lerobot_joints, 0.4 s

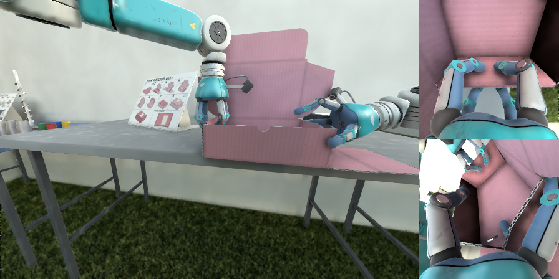R joints 51 52 -35 87 -48 61 -72, 523 -139 54, -1 96 -27, 3 -27 -96, 71, tips 0 -48 123, 89 0 112, 0 36 122, -91 0 111. L joints 107 35 -87 74 -73 84 -79, 542 78 51, -1 0 -100, -75 -66 0, 17, tips 0 20 120, 18 0 120, 0 -11 120, -12 0 119. Torso joints 261. Base. Head 10 14. Camera 171 17 118, 95 17 -25, 18 -98 0
{"right_j1.pos": 51.2, "right_j2.pos": 52.0, "right_j3.pos": -35.1, "right_j4.pos": 87.4, "right_j5.pos": -47.7, "right_j6.pos": 61.4, "right_j7.pos": -72.1, "right_grip.pos": 56, "right_thumb_x.pos": 0.0, "right_thumb_y.pos": -48.2, "right_thumb_z.pos": 123.3, "right_index_x.pos": 88.8, "right_index_y.pos": 0.0, "right_index_z.pos": 112.2, "right_middle_x.pos": 0.0, "right_middle_y.pos": 36.3, "right_middle_z.pos": 122.0, "right_ring_x.pos": -90.8, "right_ring_y.pos": 0.0, "right_ring_z.pos": 111.2, "left_j1.pos": 107.3, "left_j2.pos": 34.7, "left_j3.pos": -86.9, "left_j4.pos": 73.7, "left_j5.pos": -73.4, "left_j6.pos": 84.1, "left_j7.pos": -79.4, "left_grip.pos": 14, "left_thumb_x.pos": 0.0, "left_thumb_y.pos": 19.7, "left_thumb_z.pos": 119.9, "left_index_x.pos": 18.2, "left_index_y.pos": 0.0, "left_index_z.pos": 119.9, "left_middle_x.pos": 0.0, "left_middle_y.pos": -10.8, "left_middle_z.pos": 120.0, "left_ring_x.pos": -11.6, "left_ring_y.pos": 0.0, "left_ring_z.pos": 119.0, "t1.pos": 261.2, "forward.pos": 0.0, "left.pos": 0.0, "turn_left.pos": 0.0, "pan.pos": 10.2, "tilt.pos": 14.4}

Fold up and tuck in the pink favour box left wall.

{"right_j1.pos": 50.8, "right_j2.pos": 51.5, "right_j3.pos": -35.3, "right_j4.pos": 86.8, "right_j5.pos": -47.7, "right_j6.pos": 61.6, "right_j7.pos": -72.6, "right_grip.pos": 69, "right_thumb_x.pos": 0.0, "right_thumb_y.pos": -48.0, "right_thumb_z.pos": 123.3, "right_index_x.pos": 84.3, "right_index_y.pos": 0.0, "right_index_z.pos": 114.2, "right_middle_x.pos": 0.0, "right_middle_y.pos": 53.7, "right_middle_z.pos": 121.8, "right_ring_x.pos": -86.3, "right_ring_y.pos": 0.0, "right_ring_z.pos": 113.5, "left_j1.pos": 108.6, "left_j2.pos": 34.5, "left_j3.pos": -86.2, "left_j4.pos": 72.5, "left_j5.pos": -72.6, "left_j6.pos": 85.6, "left_j7.pos": -80.0, "left_grip.pos": 14, "left_thumb_x.pos": 0.0, "left_thumb_y.pos": 20.2, "left_thumb_z.pos": 119.7, "left_index_x.pos": 18.0, "left_index_y.pos": 0.0, "left_index_z.pos": 119.5, "left_middle_x.pos": 0.0, "left_middle_y.pos": -10.6, "left_middle_z.pos": 119.5, "left_ring_x.pos": -10.6, "left_ring_y.pos": 0.0, "left_ring_z.pos": 118.4, "t1.pos": 261.0, "forward.pos": 0.0, "left.pos": 0.0, "turn_left.pos": 0.0, "pan.pos": 10.2, "tilt.pos": 14.4}
